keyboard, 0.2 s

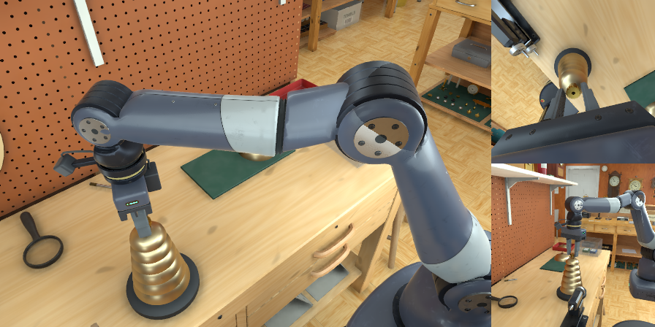R -189 499 406, 0 100 1, -33 -1 94, 33. Base. Camera 715, -2 67 74, 100 2 0

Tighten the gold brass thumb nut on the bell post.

> q24 z6
